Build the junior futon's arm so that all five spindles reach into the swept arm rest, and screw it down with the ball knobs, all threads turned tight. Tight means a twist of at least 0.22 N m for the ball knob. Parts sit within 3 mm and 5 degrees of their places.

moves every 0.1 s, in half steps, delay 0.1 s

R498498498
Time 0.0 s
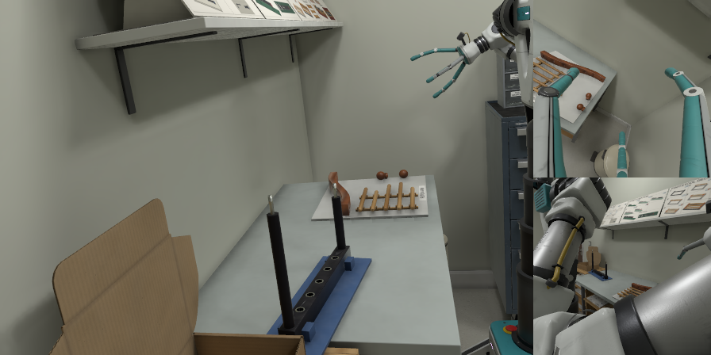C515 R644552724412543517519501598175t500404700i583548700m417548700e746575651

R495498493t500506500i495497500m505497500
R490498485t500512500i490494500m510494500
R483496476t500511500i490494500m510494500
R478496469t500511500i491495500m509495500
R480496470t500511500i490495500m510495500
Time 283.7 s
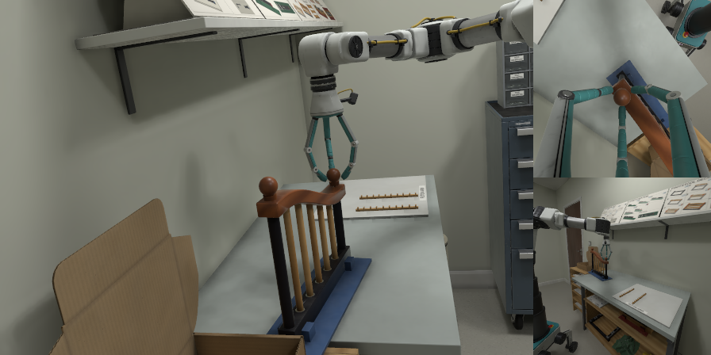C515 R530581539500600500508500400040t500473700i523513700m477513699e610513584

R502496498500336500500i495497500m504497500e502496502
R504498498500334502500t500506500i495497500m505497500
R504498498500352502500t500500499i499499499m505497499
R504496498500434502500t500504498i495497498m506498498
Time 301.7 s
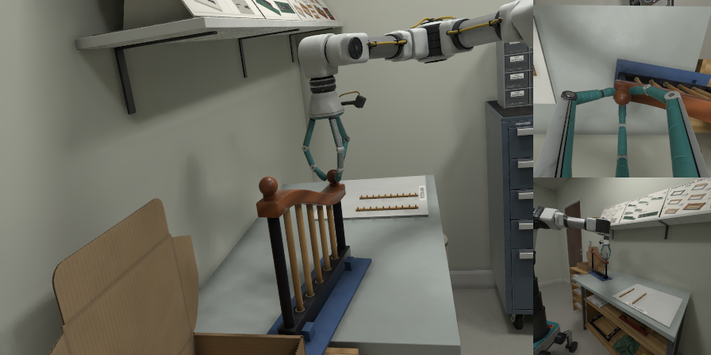C515 R530582539500600500421500438029t500479699i519510699m482511699e610514583

R502496498500664500500t500509498i487497497m512491496
R502496498500664500500t500511497i487495496m513491495
R502496498500664500500
R502496498500664500500t500510497i489495497m512492496
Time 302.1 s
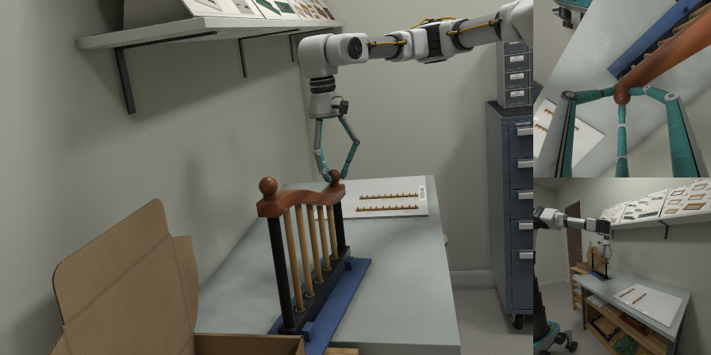C515 R530582539501600500402501522029t500479699i518511699m482510699e610514583

R502496498500664500500t500508497i491496497m511493496
R502496498500664500500t500508498i492496498m510494497e502494502
R502496498500664500500i491496498
R502496498500664500500t500509498i490495497m512493496
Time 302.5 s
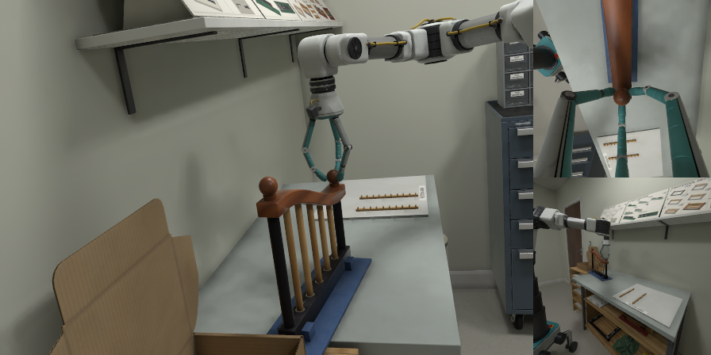C515 R530582539501600500455501589029t500479699i518511699m482510700e610514583

R502496498500638500500t500510497i489494496m513492495
R502498498502590500500t500511497i488494496m514491495
hold
Rt500507498i493496498m510493496
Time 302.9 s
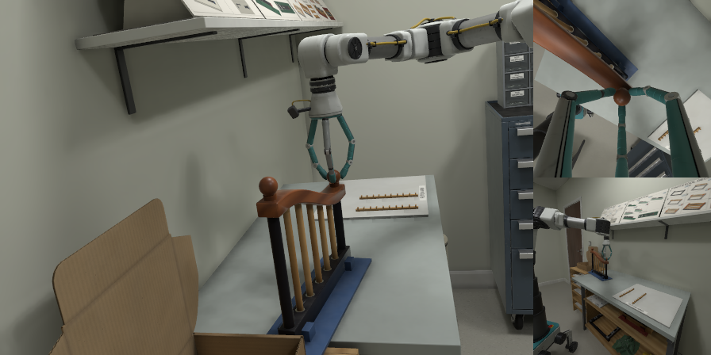C515 R529582539500600500523500597029t500479699i517511699m482510700e610514583

hold
Ri493495498m511493496
Rt500505499i495497499m508495498
Rt500502499i498499499m503498499
R502496500t500499500i500501500m499500500
Rt500499500i501501500m499501500
Rt500498500i502501500m499501500
Rt500498500i502501500m498501500
Rt500498500
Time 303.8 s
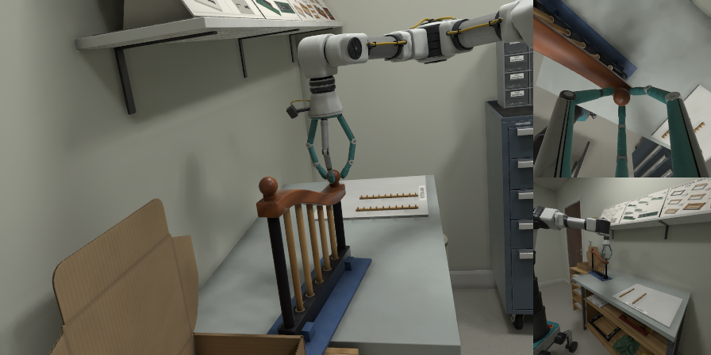C515 R529582539500600500526500597035t500476699i520513699m479512700e610514583

Ri501500500m498501500
R504498498500494500500t500499500i502500500
R504498498500456500500t500499500
R504496498500414500500
R504496498500378500500
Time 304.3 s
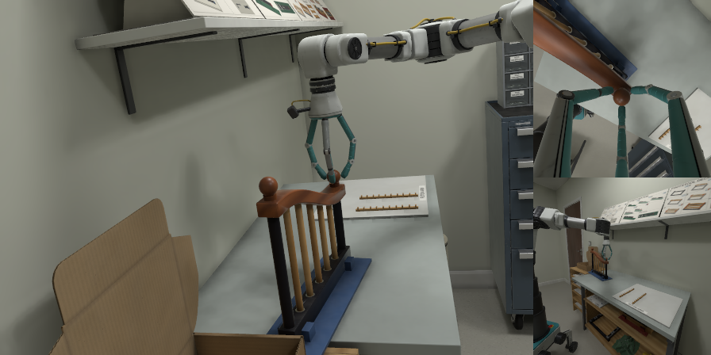C515 R529582539501600500516500599039t500474699i522513699m477513700e610514583

R502496498500362500500
R502498498500356500500
R502498498498354500500
R504498498498354500500
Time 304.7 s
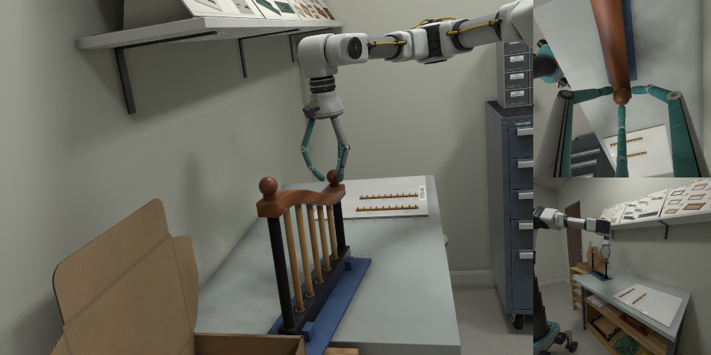C515 R529582539500600500446500584039t500474699i522513699m477513700e610514583

R504498498500354500500
R504496498500354502500
R502496498500354502500t500502501i499499501m503499500e502494502
R502496498500354500500t500504501i497498501m505497500
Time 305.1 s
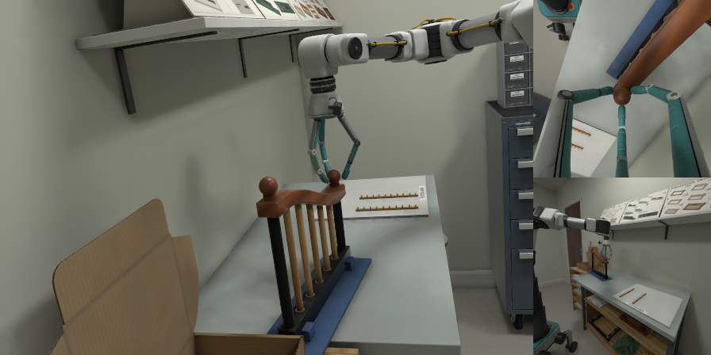C515 R529582539500600500402500520039t500474699i522513699m477513700e610514583

R502496498500354500500t500505500i496498500m505497500
R504498498500354500500t500506500i495497500m505497500
R502498498500368500500t500501500i495497500m501500500
R502496498500442500500t500504498i496497498m506498498
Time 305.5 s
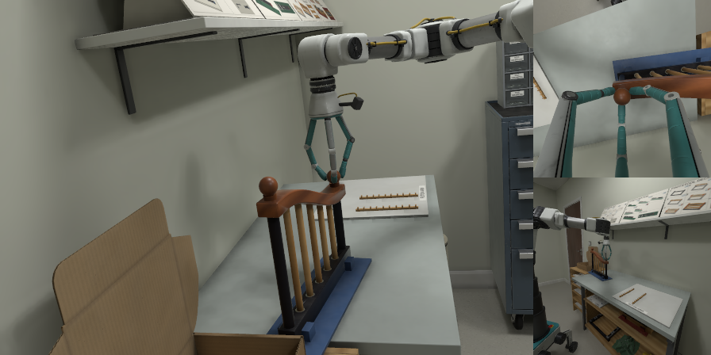C515 R530582539500600500417500445031t500478700i519512700m481510700e610514583

R502496498500528500500t500508497i491494496m512495496
R502496500500600500500t500509497i492493496m512494496
R504494498500632500500i491493497
R504494498500644500500t500509498i490495497m508493497
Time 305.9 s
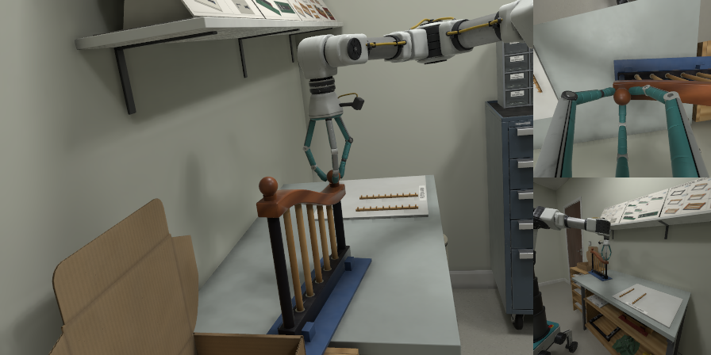C515 R529583539500600500412500453028t500479699i519510699m484510700e610514583

R504494498502646500500i489495497m508492497e502496502
R504494498502646500500i489495496m509492496
R504494498500646500500t500509497i489494496m509492496
R504494498500648500500
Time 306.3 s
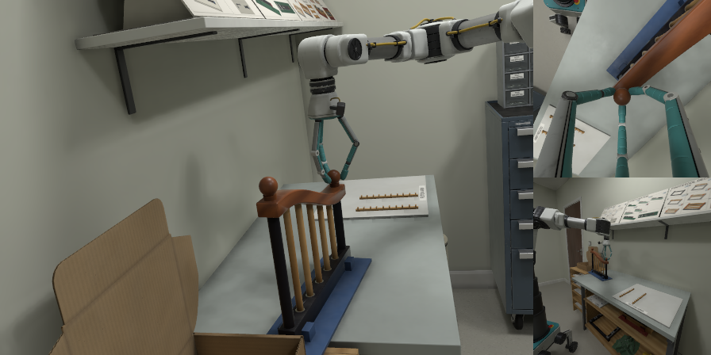C515 R529583539501600500404500530028t500479700i518510699m483510700e610514583

R504492498500648500500t500510497m510491496
R502492498500648500500i489494496
R502492498500648500500i488494496
R502492498500648500500m511491496
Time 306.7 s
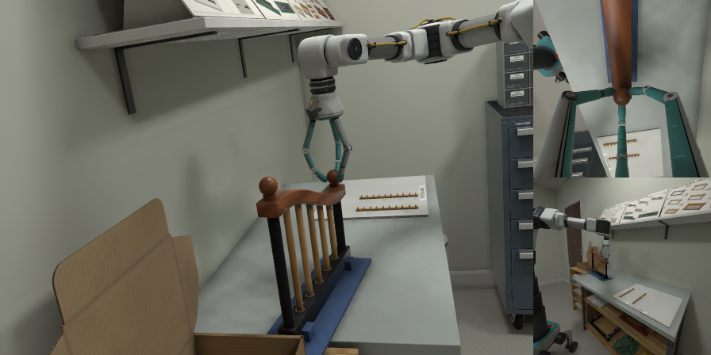C515 R530583539501600500455501589028t500479699i518510699m483509700e610514583

R502492498502640500500t500511497i488493496
R502492498502602500500
R502492498500560502500i487493496m512489495
hold
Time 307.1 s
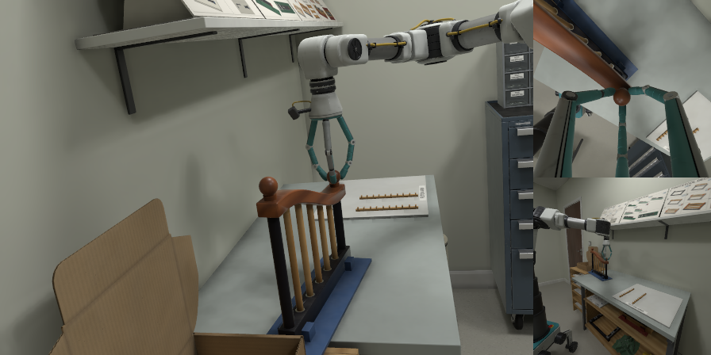C515 R530583539501600500522500598028t500479699i518509699m484511700e610515583

R502492498500508502500i486495496m511487495
Ri486496496
hold
R502492498500504500500t500506499i493498498m505493498
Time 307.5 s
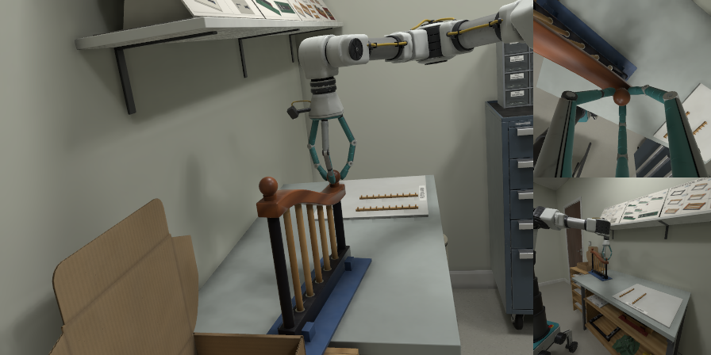C515 R530583539500600500528500596027t500479699i518509699m484511700e610514583

R502492498500508500500t500499500i500499500m501500500
R502492498500486500500i501500500m499500500e502494502
R502494498500438500500t500499500i501501500m499500500e502494502
R504496498500392500500t500499499i502501499m499500499
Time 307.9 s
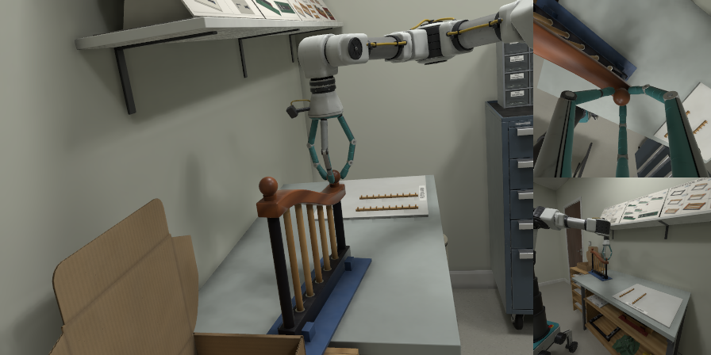C515 R529582539500600500526500596032t500477700i519509700m481512700e610514583

R504498498500366500500t500498500i502501500m499501499
R504498498500360500500t500495500i504503500m495503499
R502498498500360500500t500497500m496502500
R504498498500384500500i502503500m497500500
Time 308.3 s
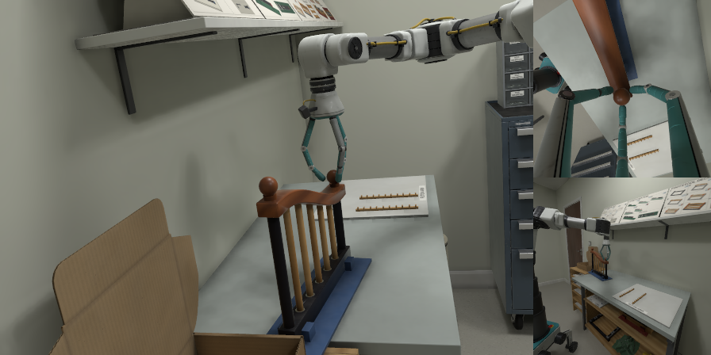C515 R529582539500600500459500591040t500473700i523512699m478514699e610514583

R504498498500424500500
hold
hold
hold
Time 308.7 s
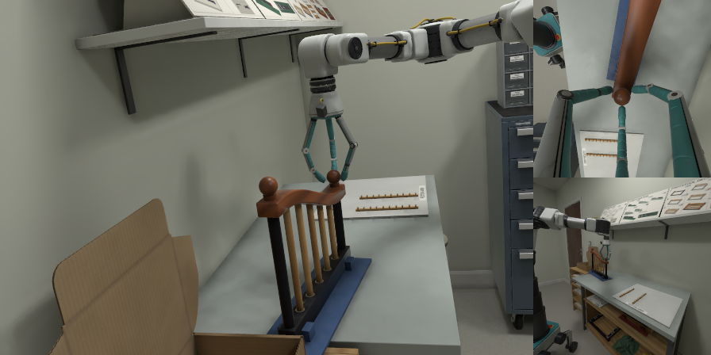C515 R530582539500600500425500567042t500473699i524514699m476514699e610514583

hold
Rt500502500i498499500m502499500
Rt500504500i496498500m504498500
R502496498t500504500i496498500m504498500
Rt500504500i496498500m504498500
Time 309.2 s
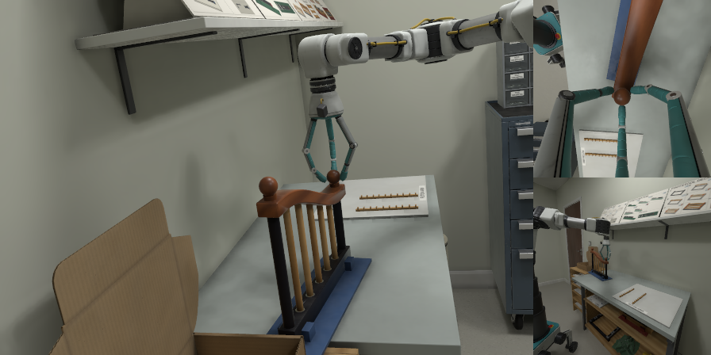C515 R530582539500600500425500566035t500476699i521512699m479512699e610514583

Rt500504500i496498500m504498500
Rt500499500i496498500m504498500
Rt500505499i494496498m506496498
Rt500515495i483490493m517490493
Rt500523492i473484488m528484488
Rt500524491i471483487m530483487
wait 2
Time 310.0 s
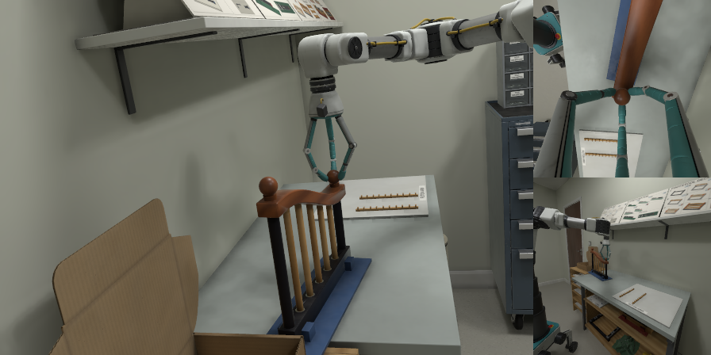C515 R530582539500600500425500566027t500480698i517510699m483510699e610514583

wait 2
R502496500500502500500
R502496500500512500500
R502496500500526500500
R502498500500538500500
R502498498500544500500
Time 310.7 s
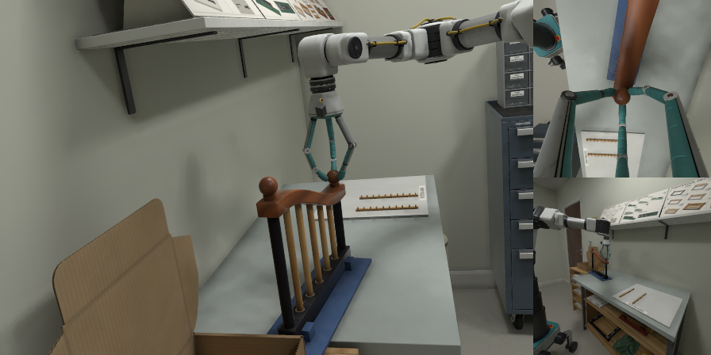C515 R530582539500600500428500570027t500480698i518509699m483511699e610514583

R502498498500544500500i469486487m526481487
R502498498500544500500m524479487
R500498498500546500500t500522493i467489487m523478488
R500498498500544500500
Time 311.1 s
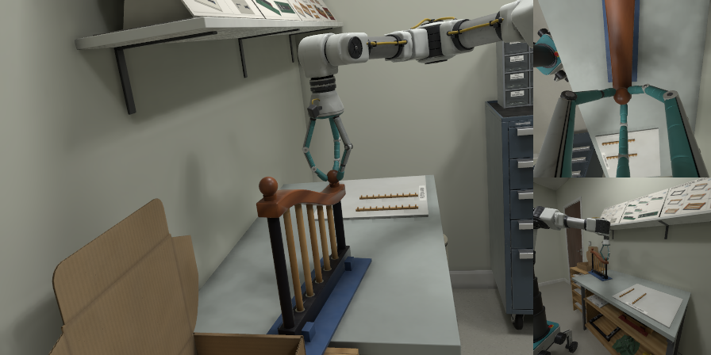C515 R530582539500600500446500584027t500480698i519507699m486512699e610514583

R500498498500532500500m523477488
Ri466490487m522476488
hold
hold
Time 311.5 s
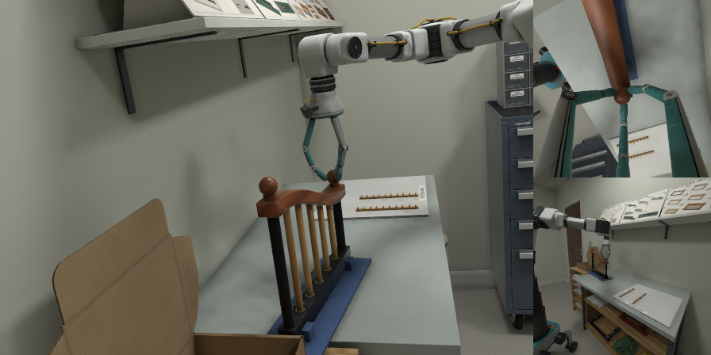C515 R530582539501600500463501593026t500480698i519507699m486512699e610514583

R500498498500504502500i466492487m522474487
hold
hold
Ri465493487m521473487
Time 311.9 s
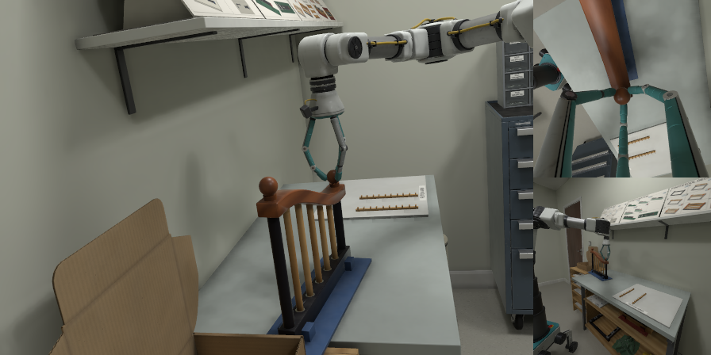C515 R530582539500600500464500593026t500480698i519508699m486512699e610514583

R502498498500500500500
hold
Rm521472487
hold
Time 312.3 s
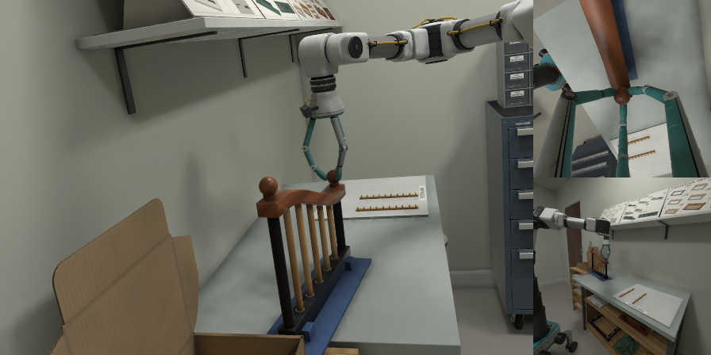C515 R530582539500600499464501593026t500480698i518509699m485512699e610514583

Rt500513496i480494493m515486493
Rt500502499i496499499m502497499
Rt500499500i501500500m499500500
Rt500499500i501501500m499500500
Rt500499500i501501500m499500500
Rt500498500i501502500m498500500
Rt500493500i505504500m492503500
Rt500492501i505504500m492502500
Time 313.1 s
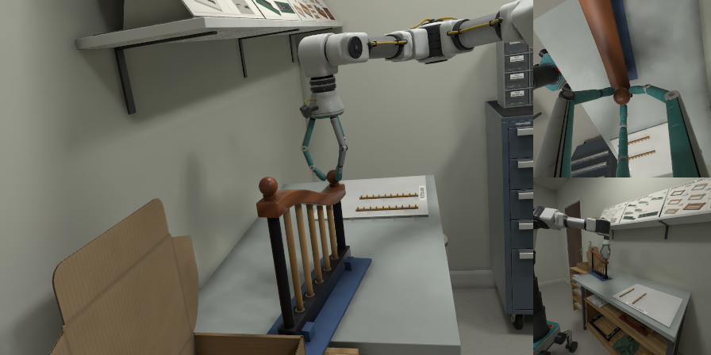C515 R530582539500600499464501593033t500477698i521510699m482513699e610514583

Rt500496501
hold
R502490498i500501500m500499500
R502476498502502502500
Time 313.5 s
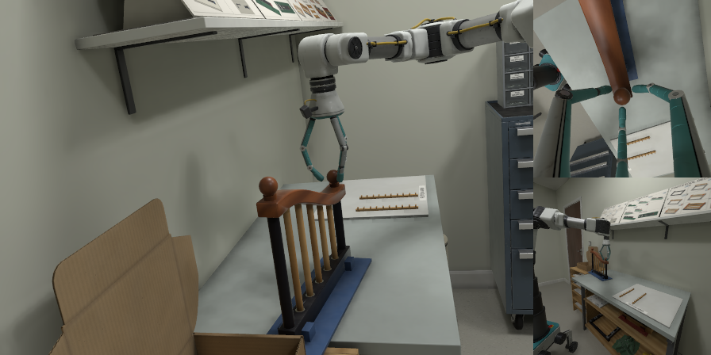C515 R530582539500600499464501593046t500471699i526514699m475515699e610514583

R503452496503502508500
R505418495508500517500
R509390495512500529500
R511376495512500535500
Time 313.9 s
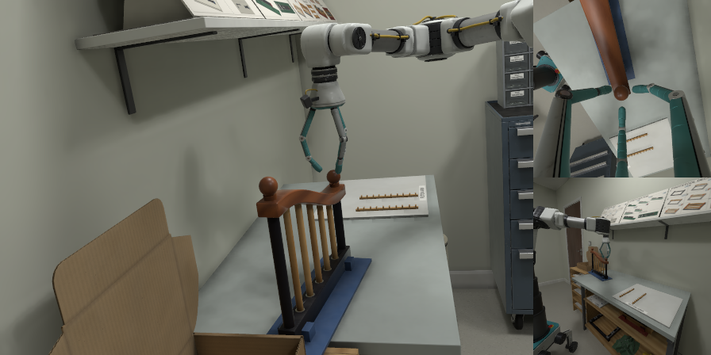C515 R529574539495600502465497593046t500471699i525514699m475515699e611513584

R513384494512500535500
R509408495510500527500
R507438495
R503464496503500508500
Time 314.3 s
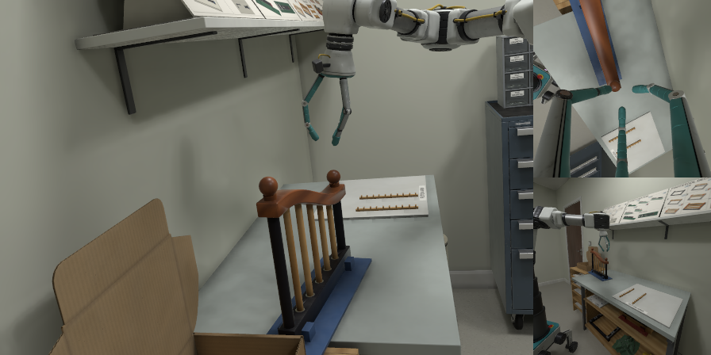C515 R529557539478597508466485593046t500471699i525514699m475515699e616507587

R502484498
hold
hold
hold
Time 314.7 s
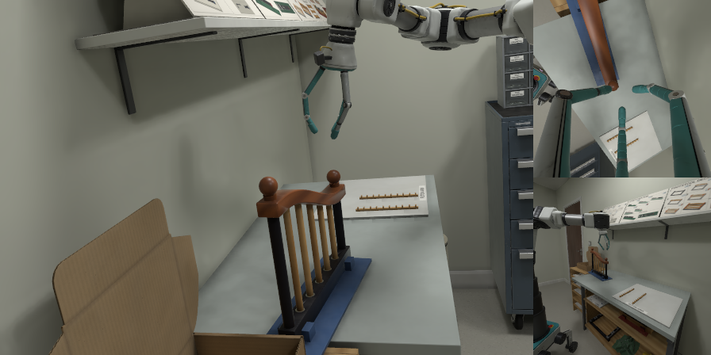C515 R529554539476597509467483593046t500471699i525514699m475515699e617506587

hold
hold
hold
hold
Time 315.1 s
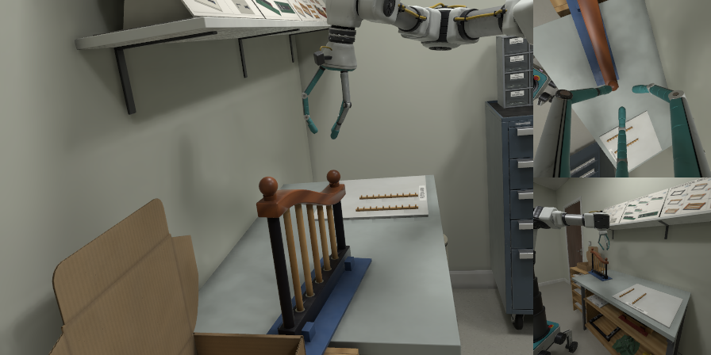C515 R529554539476597509467483593046t500471699i525514699m475515699e617507587

hold
hold
hold
hold
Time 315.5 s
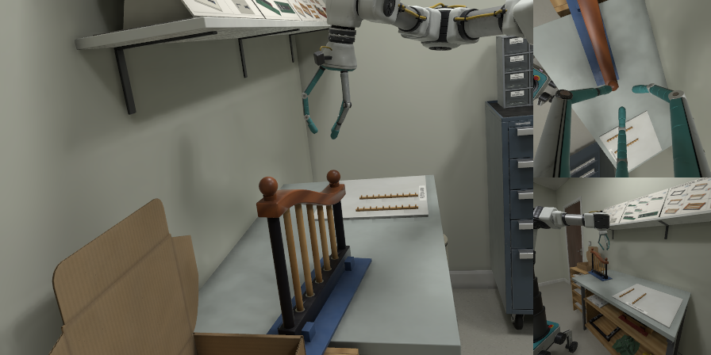C515 R529554539476597509467483593046t500471699i525514699m475515699e617507587

done
